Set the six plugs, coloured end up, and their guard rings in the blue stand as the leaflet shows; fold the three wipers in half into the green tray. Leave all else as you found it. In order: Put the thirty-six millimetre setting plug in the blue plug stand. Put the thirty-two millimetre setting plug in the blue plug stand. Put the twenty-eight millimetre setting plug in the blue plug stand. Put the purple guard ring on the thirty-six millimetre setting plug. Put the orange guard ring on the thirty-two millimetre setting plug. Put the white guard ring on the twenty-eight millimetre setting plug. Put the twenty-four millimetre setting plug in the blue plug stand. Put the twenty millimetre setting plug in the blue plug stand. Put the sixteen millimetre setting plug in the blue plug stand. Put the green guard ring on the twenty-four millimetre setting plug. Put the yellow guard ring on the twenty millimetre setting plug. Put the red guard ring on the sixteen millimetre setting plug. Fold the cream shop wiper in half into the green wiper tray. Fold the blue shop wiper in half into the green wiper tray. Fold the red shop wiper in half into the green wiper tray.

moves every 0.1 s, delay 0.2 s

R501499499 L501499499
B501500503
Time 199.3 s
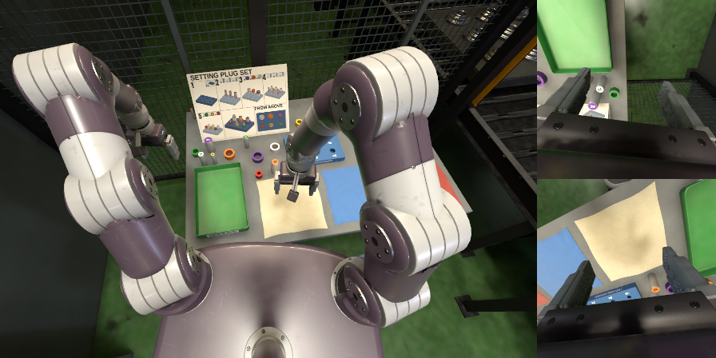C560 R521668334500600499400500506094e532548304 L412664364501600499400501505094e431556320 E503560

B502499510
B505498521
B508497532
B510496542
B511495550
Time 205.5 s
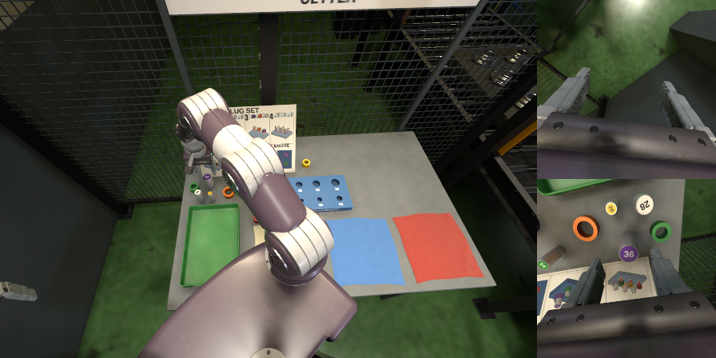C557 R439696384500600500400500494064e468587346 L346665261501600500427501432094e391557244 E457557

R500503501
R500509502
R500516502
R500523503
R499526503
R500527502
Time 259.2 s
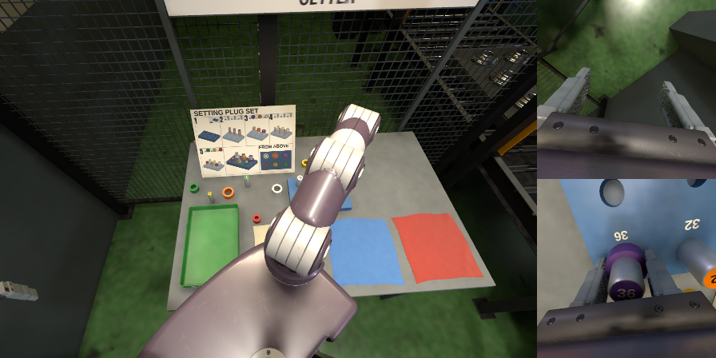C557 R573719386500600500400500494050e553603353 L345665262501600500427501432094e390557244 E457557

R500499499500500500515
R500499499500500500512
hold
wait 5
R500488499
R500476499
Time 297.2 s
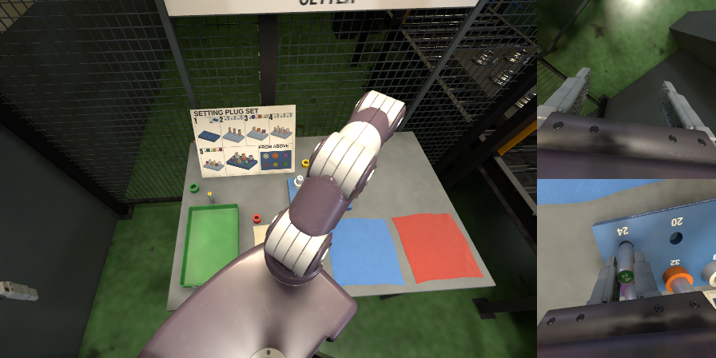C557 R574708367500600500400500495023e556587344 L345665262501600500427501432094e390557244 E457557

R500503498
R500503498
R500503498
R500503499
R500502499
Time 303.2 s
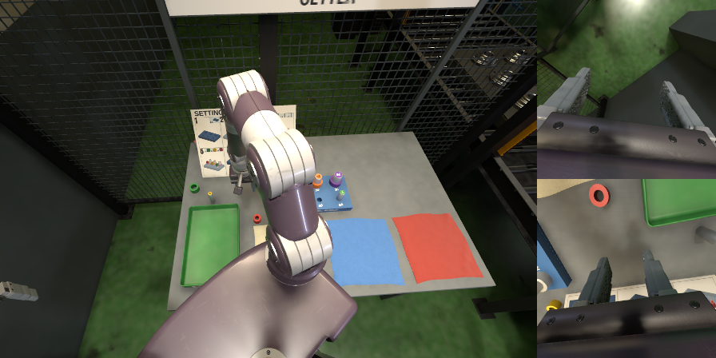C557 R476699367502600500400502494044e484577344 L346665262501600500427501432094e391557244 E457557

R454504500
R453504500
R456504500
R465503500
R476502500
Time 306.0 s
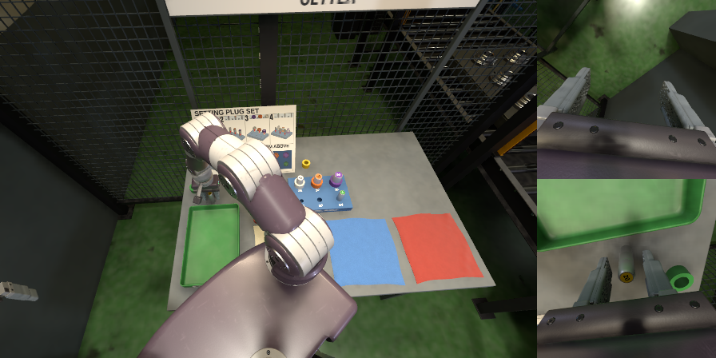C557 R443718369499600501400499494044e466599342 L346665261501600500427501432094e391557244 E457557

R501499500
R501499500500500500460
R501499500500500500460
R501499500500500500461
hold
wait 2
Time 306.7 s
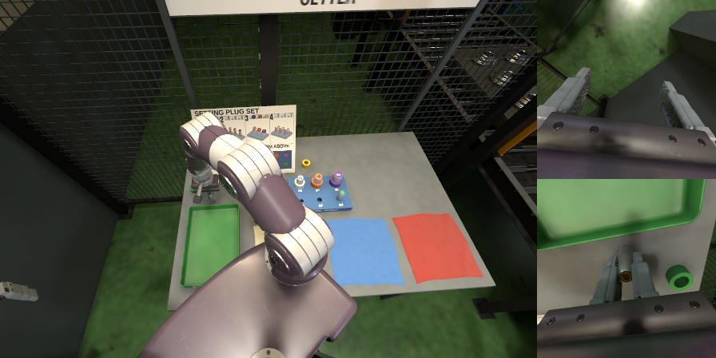C557 R443718369500600500400500494019e466599342 L346665262501600500427501432094e391557244 E457557

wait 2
R501489499
R502477499
R502464499
R504458499
R511461499
R519470499499501500500
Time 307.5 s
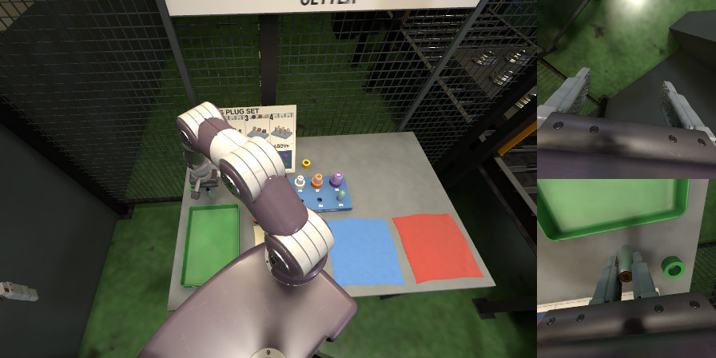C557 R443705369499600501400499494019e468587340 L346665261501600500427501432094e391557244 E457557

R529480499
R538489499
R544496498500500499500
R547498498
R548499498
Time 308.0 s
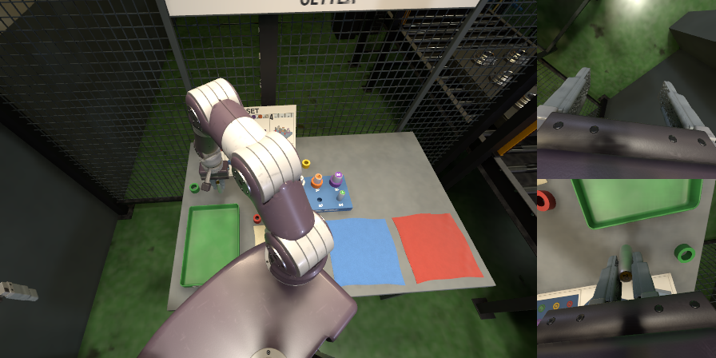C557 R459696368499600500400499495019e478576341 L346665261501600500427501432094e391557244 E457557

R548499498
R548499498
R548499498
R549499497
R549499497
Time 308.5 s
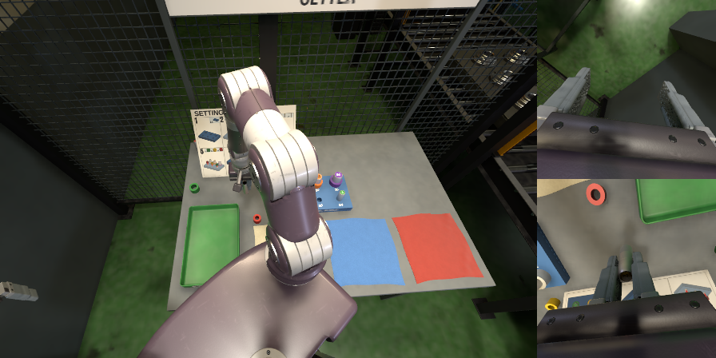C557 R484696367499600500400499495019e493572344 L346665262501600500427501432094e391557244 E457557

R549500497
R548499498
R548499498
R548500498
R549500498
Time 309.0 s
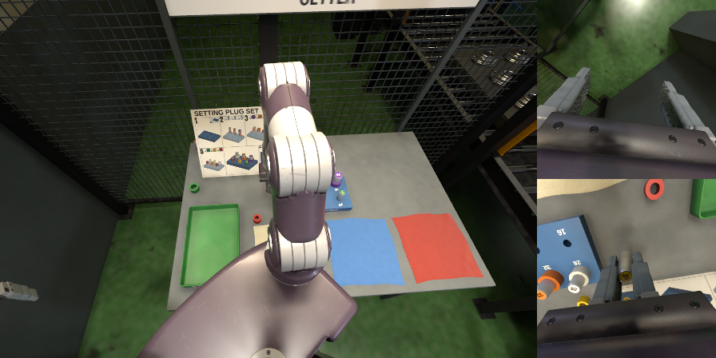C557 R509696366499600500400499495019e511571346 L346665262501600500427501432094e390557244 E457557

R549500498
R548500498
R548501499
R548503501
R547504501
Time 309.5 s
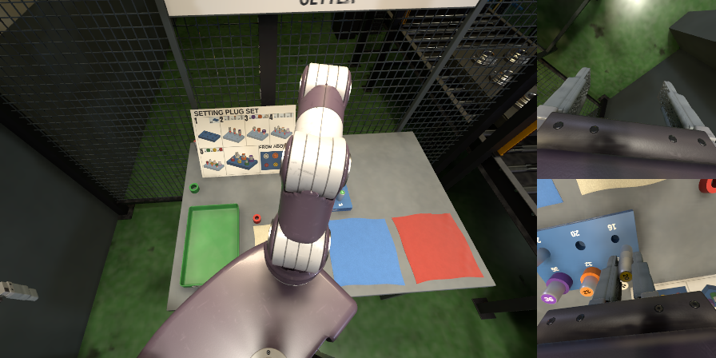C557 R535696365498600500400498495019e530572345 L346665262501600500427501432094e390557244 E457557

R542509501
R533515500
R520519500
R508518500
R501511500
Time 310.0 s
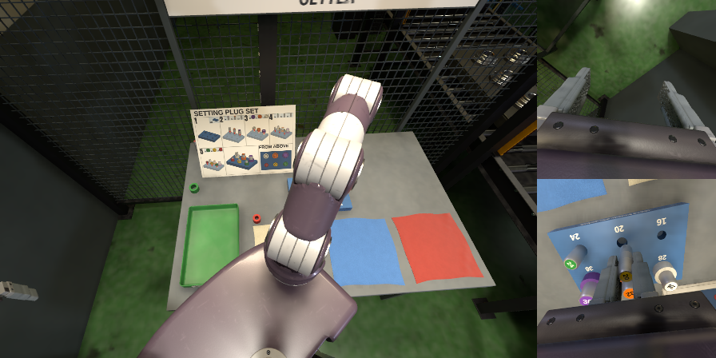C557 R553703365498600500400498495019e543580345 L345665262501600500427501432094e390557244 E457557

R500502499500500499500
hold
hold
R500499499
R500501499
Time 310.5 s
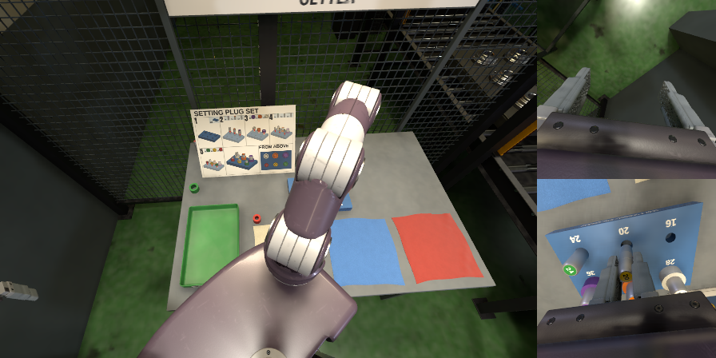C557 R554706366500600500400500495019e544582346 L346665262501600500427501432094e390557244 E457557

R500503500
R500503500
R500503499
R500503498
R500503498
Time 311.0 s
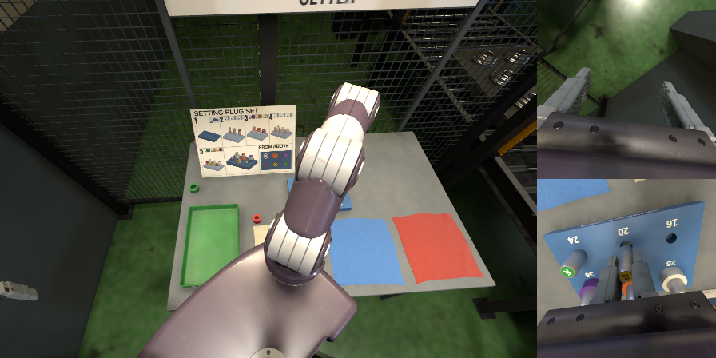C557 R553708366500600500400500495019e544584346 L345665262501600500427501432094e390557244 E457557

R500503499
R500503499
R500503499
R500503499
R500503499
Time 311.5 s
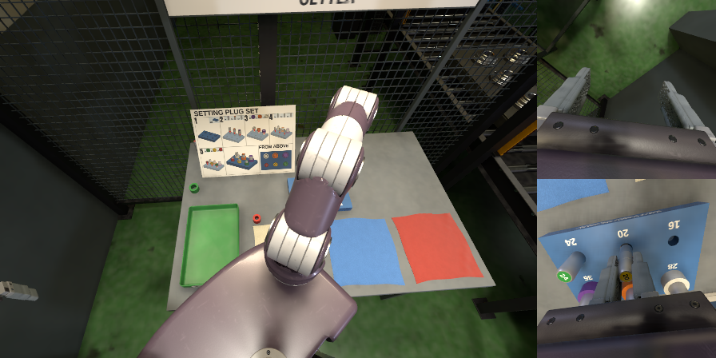C557 R553711366500600500400500495019e544586347 L345665262501600500427501432094e390557244 E457557

R501503499
R501503499
R500503499
R500503499
R500503498
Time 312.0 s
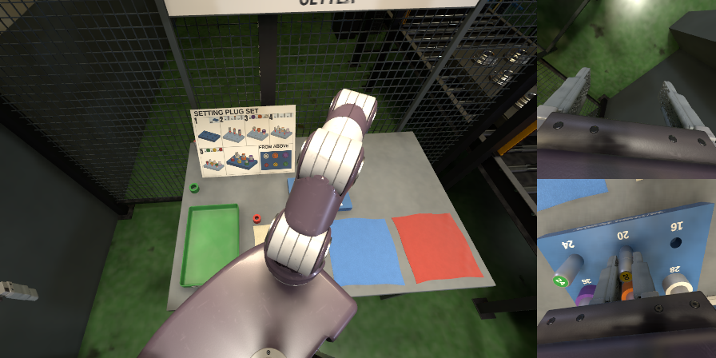C557 R553713366500600500400500495019e544588348 L345665262501600500427501432094e390557244 E457557

R500503499
R501503499
R501503499
R500503499
R500503499
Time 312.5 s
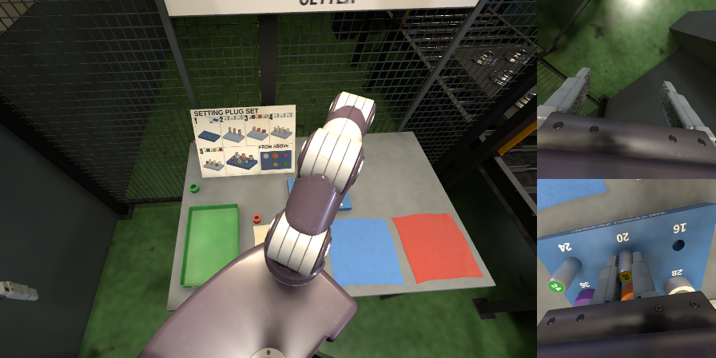C557 R553716366499600500400499495019e545591349 L345665262501600500427501432094e390557244 E457557

R500503499
hold
R501499500
R500499499
hold
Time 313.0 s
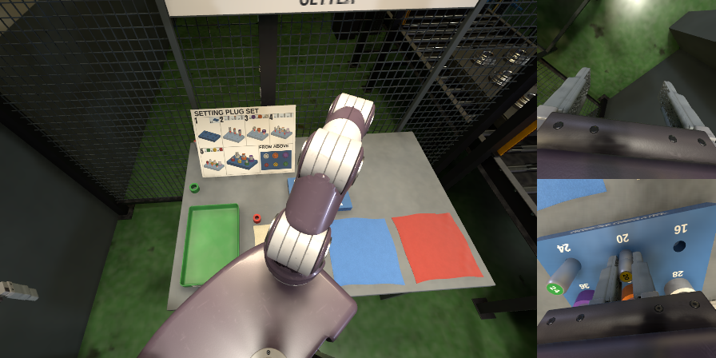C557 R554716366500600500400500495019e545591349 L346665262501600500427501432094e390558245 E457557

hold
hold
hold
R500500499500500500521
hold
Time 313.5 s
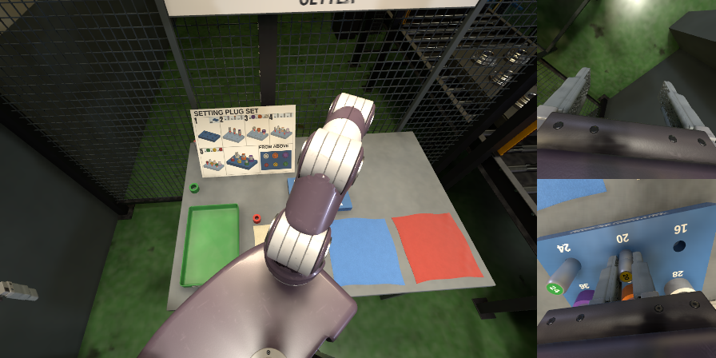C557 R553716366500600500400500495019e544591349 L345665262501600500427501432094e390557244 E457557

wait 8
R500499498
hold
R500499498
hold
hold
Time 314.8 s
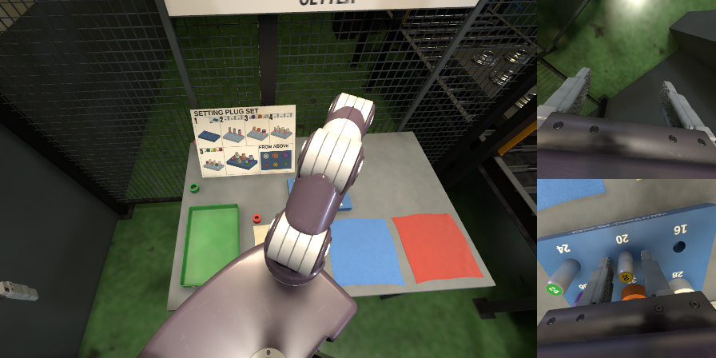C557 R553716366500600500400500495040e544591349 L345665262501600500427501432094e390557244 E457557

R500496499 L502499500500504500500
R500493499 L505499501500508500500
R501491499 L507500502500511500500
R501489499 L508500503500514500500
R501487499 L508499503500516500500
R500488498 L509499503500516500500
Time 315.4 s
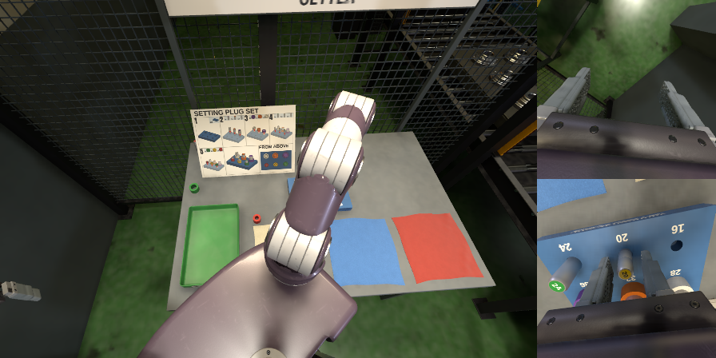C557 R553714366500600500400500495040e544588348 L348665263501600500419501442094e391557245 E457557

R500488499 L509499503500515500500
R500488499 L509499503500515500500
R500487499 L509500503501516500500
R500487499 L508500503501516500500
R500487499 L508499503500515500500
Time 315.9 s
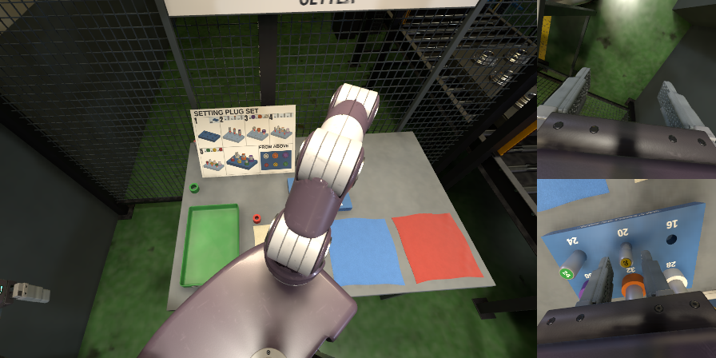C557 R553707366500600500400500495040e543582346 L352665265501600499405501468094e394555246 E457557

R501488499 L509499503500515500500
R501488499 L509499503500516500500
R500488499 L509499503500516500500
R500488499 L509500503500515500500
R500488499 L509500503500515500500
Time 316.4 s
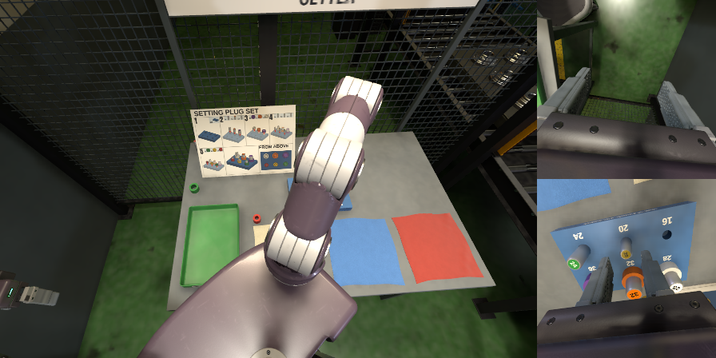C557 R553701366500600500400500495040e542577344 L357665268500600500400500498094e396554248 E457557

R500487499 L508499503500516500500
R500488498 L508499503500516500500
R500488499 L509499504500515500500
R500488499 L509499504500515500500
R500487499500499500500 L508500503501516500500
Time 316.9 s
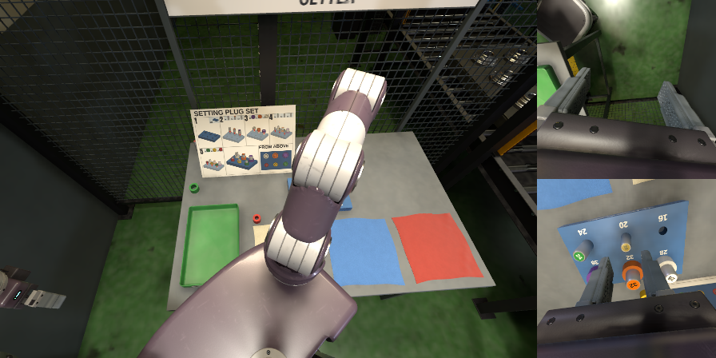C557 R553695366500600500400500495040e541572342 L361665270500600499404500527094e399552249 E457557

R501488499 L508500503501515500500
R501490499 L507499502500511500500
R500493498 L505499501500508500500
hold
hold
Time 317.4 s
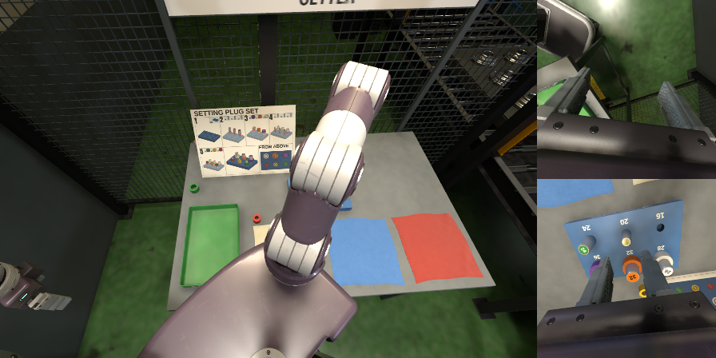C557 R553689366500600500400500494040e540568339 L365665272500600500414500551094e401551250 E457557

R500499499 L500500499500500500500
hold
E501500
L500499498 E511500
E530500
E556500
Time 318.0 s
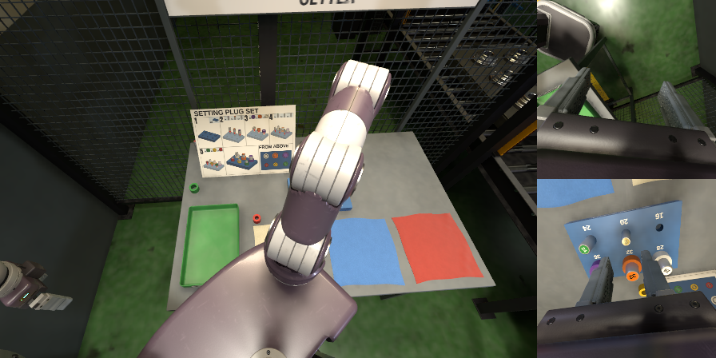C557 R554689366500600500400500494040e540567339 L366665273500600500415500553094e401551251 E457557

E582500
E608500
E630500
E649500
E663500
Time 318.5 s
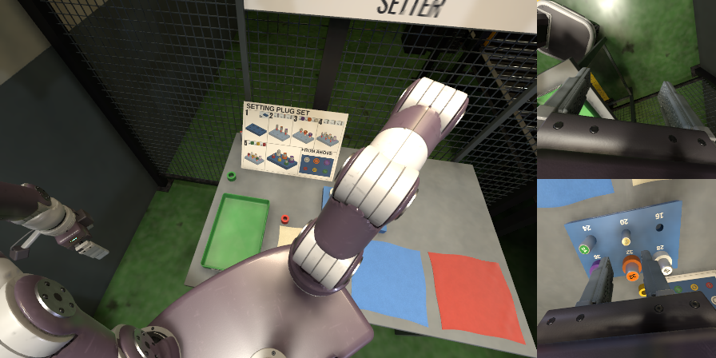C557 R599689336500600500405500532040e576567317 L390665320500600500441500580094e414551286 E479557

E672500
E676500
E675500
E669500
E656500
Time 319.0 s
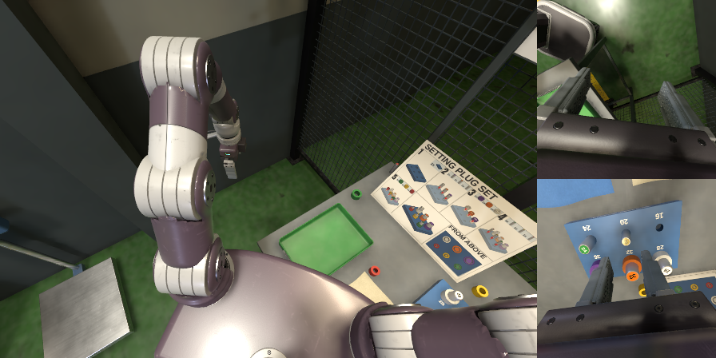C557 R642689221500600500465500594040e612567226 L498665373500600500526500597094e487551333 E530557

E639500
E619500
E595500
E568500
E539500
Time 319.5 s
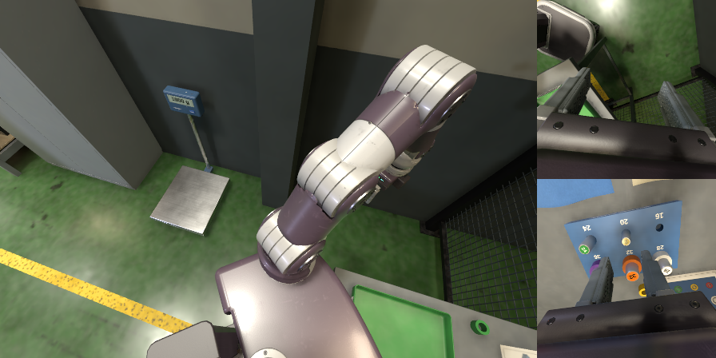C557 R591689124500600500542500591040e574567149 L597665334500600500587500550094e561551313 E575557

hold
hold
hold
hold
hold
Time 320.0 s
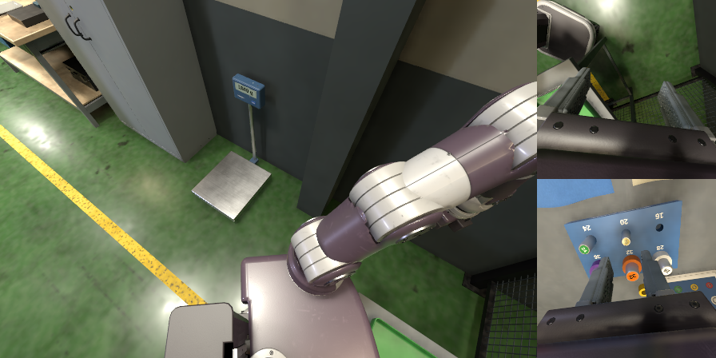C557 R569689109500600500558500582040e557567137 L614665314500600500594500533094e575551300 E586557

hold
R502500504498504499500 L497499496
R506500508497508498500 L495499490
R510501511496512498500 L493500485
R512501513494514499500 L491500482
R513501514494515498500 L491499480
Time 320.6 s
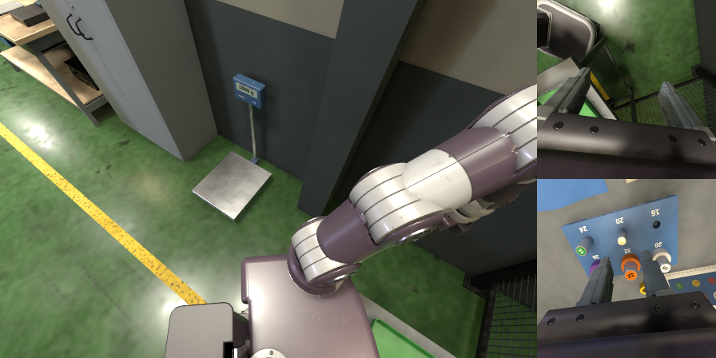C557 R572689112501600496566502575040e559567139 L612665310500600500594500533094e574550298 E586557

R514501515494516497500 L491499480
R513502516494516497500 L490500480
R513501516494516498500 L491500480
R512501515494516498500 L491499481
R512502515494516497500 L490499480
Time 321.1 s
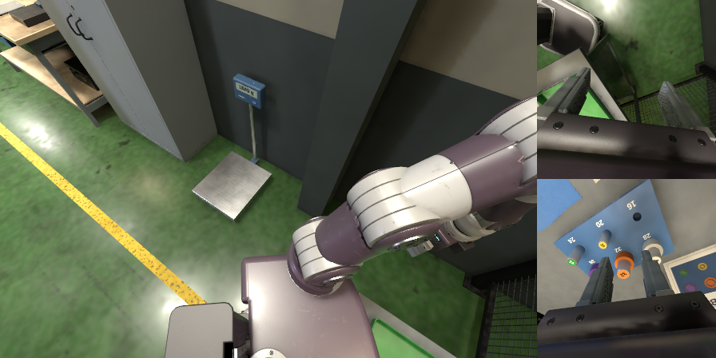C557 R580690120501599484585507552040e561569152 L608665299500600501594500533094e572548292 E586557

R512502515494516497500 L491499479
R512501515494516497500e500510523 L491500479
R513501515494516498500e503508519 L491500480e498497490
R513502516495516498500e506508516 L491499480
R513501515495516497500e506508514 L491499480499500500500e499499494
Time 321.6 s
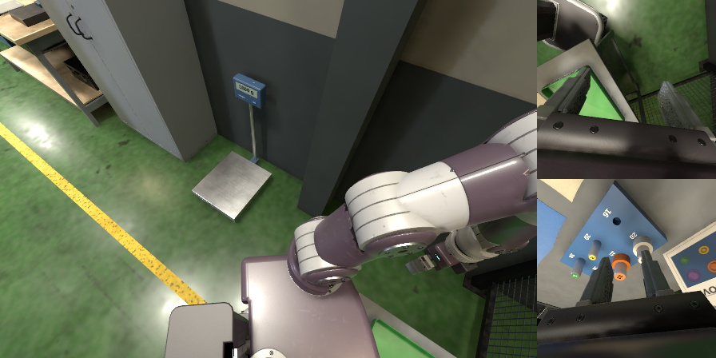C557 R587691127498596472597509524040e561575166 L604665288500600501594500533094e570546286 E586557

R512502515494515497500e508507513 L491500480
R512501515494515497500e511506511 L491499479e499499494
R512502515495516498500e514506510 L491500479
R512501515495516498500e514506510 L491499479e499500494
R511502516494515498500e516505510 L491499479
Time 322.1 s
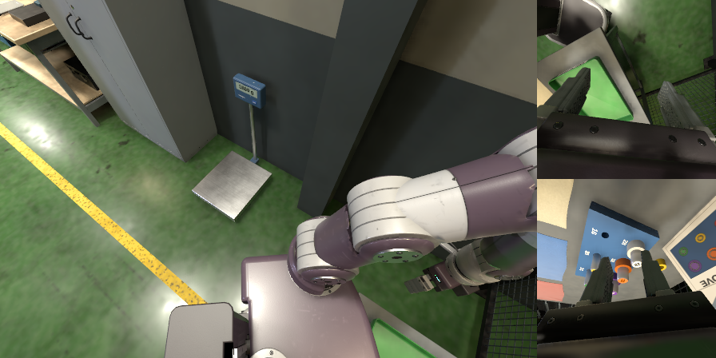C557 R594692135492592463600506494040e566579173 L599665277500600501594500533094e568545279 E586557

R512501516494515497500e518504509 L491499480499500500500
R512502515495515497500e518505508 L491500481
R509501512496512498500e515504507 L492499485
R505500508497508499500 L494499489
R502499504
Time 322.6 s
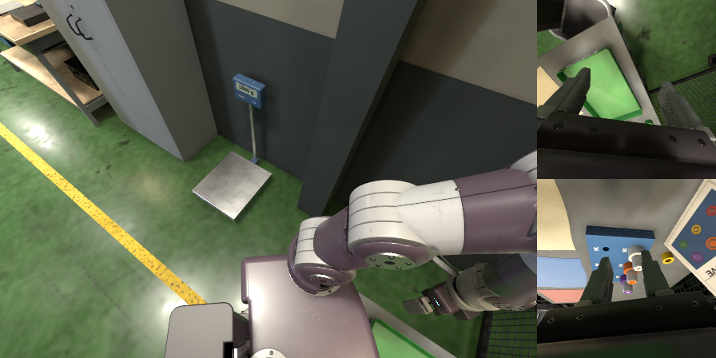C557 R601694142484588456594501467040e575583178 L595665267500600501594500534094e566544273 E586557

R500499502500501499500
hold
L499499500
E499500
E490500
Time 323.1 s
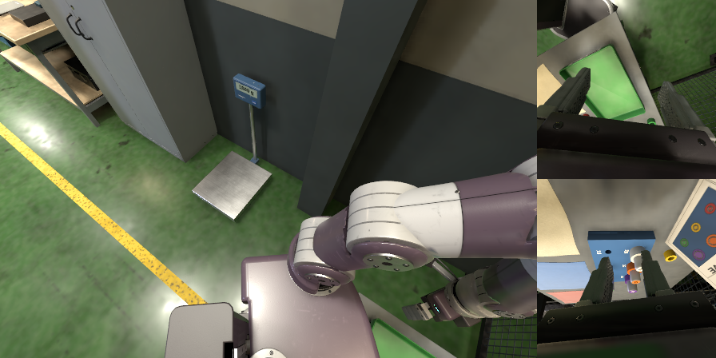C557 R601694143483588456593500464040e576583178 L594665265500600500594500534094e566544273 E586557

E472500
E449500
E423500
E399500
E376500
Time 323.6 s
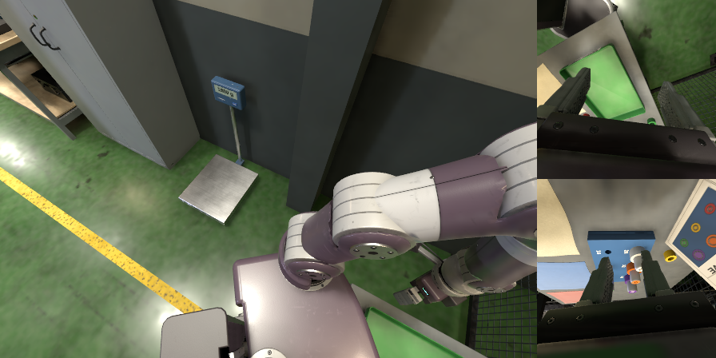C557 R616694163491588454598500481040e585583193 L587665282500600500587500550094e558544284 E575557

E357500
E342500
E331500
E323500
E320501
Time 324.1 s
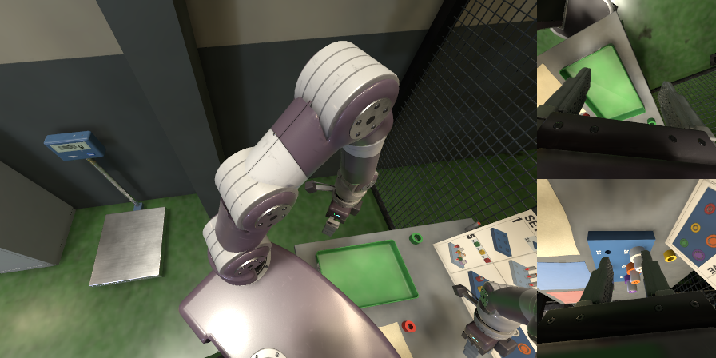C557 R633694263526588460584500554040e589583263 L530665329500600500528500596094e507544310 E532557

E322501
E329500
E340500
E354500
E372500
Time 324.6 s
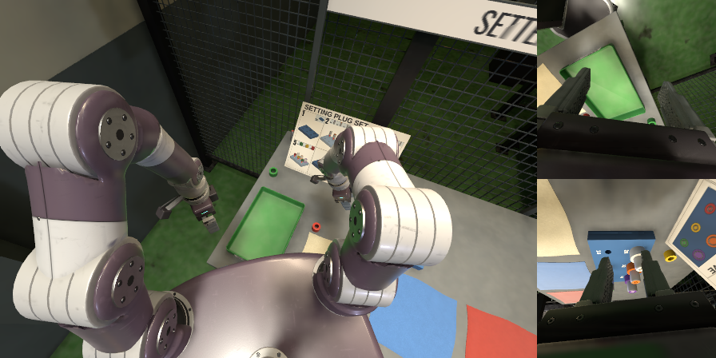C557 R553694359547588498505500600040e528583324 L440665314500600500438500579094e442544284 E477557

E394500
E419500
E445500
hold
hold
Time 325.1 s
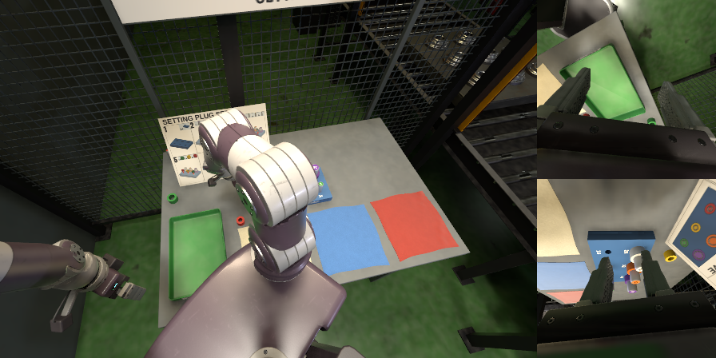C557 R479694368541588523451500587040e476583325 L407665270500600500406500534094e424544246 E445557

hold
hold
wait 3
B499501499
B496507496
B490517491
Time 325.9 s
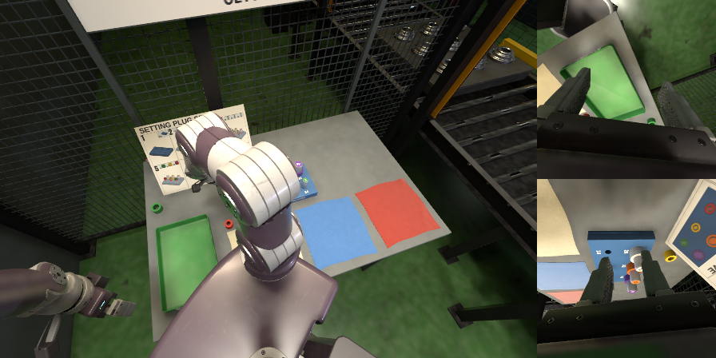C557 R473694367540588525447500585040e472583324 L405665266500600500405500530094e424544242 E443557

B484527485
B478536481
B474544477
B471550473
L500500499 B469554471
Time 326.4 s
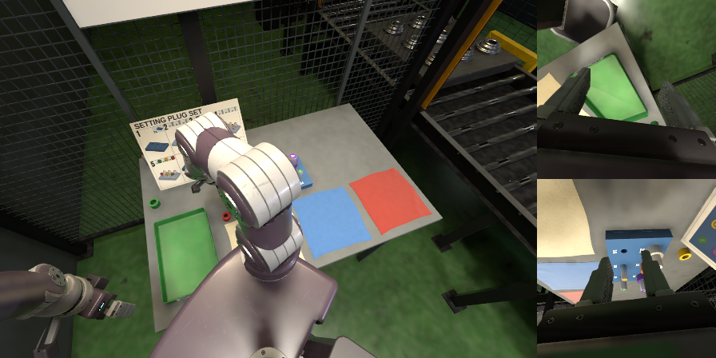C557 R473694366540588525447500585040e473583319 L405665264500600500405500530094e424544238 E443557

B467556470
B467557469
B468555470
B469552471
B472547474
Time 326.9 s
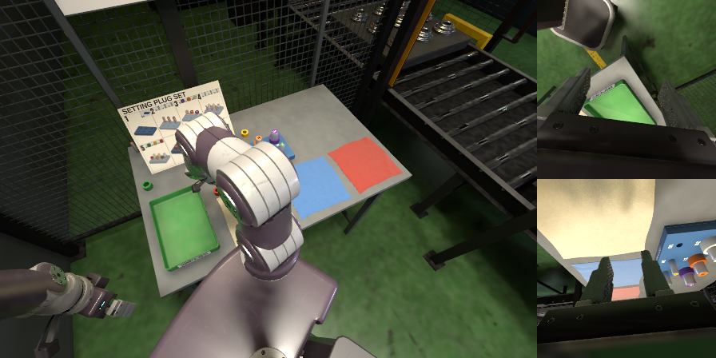C557 R473694367540588525447500585040e472583321 L405665266500600500405500530094e423544240 E443557

B477540478
B481532483
B486523488
B492513493
B499505498
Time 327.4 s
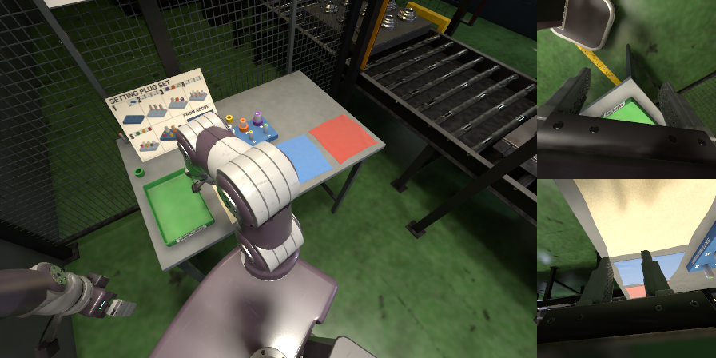C557 R473693368540588526447499585040e472583324 L405665266500600500405500530094e424544243 E443557

B506506500
B514513500
B522521500
B529529500
B535535500
